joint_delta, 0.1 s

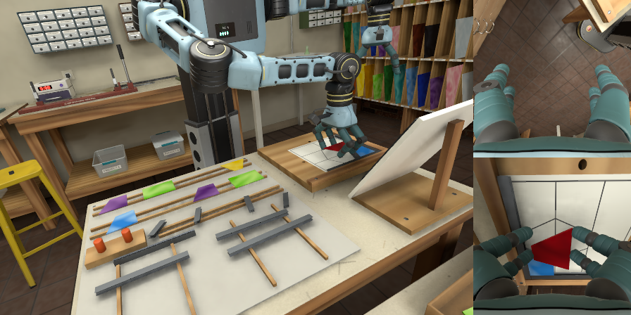R joints 60 5 -82 70 60 -84 -101, 465 29 885, 0 0 -100, -97 25 0, 46, tips 19 -31 116, 19 31 117, -19 32 117, -19 -34 117. L joints 90 81 -95 120 -92 86 -111, 396 337 1040, 0 0 -100, -86 -51 0, 112, tips 19 66 131, 19 -66 131, -19 -66 131, -19 66 131. Torso joints 797. Base. Camera 818 -554 1211, -74 52 -43, 62 77 -13

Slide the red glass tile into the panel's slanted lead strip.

R491499496494494508508498t500500500i500498500m500497500r500505499 B500500500
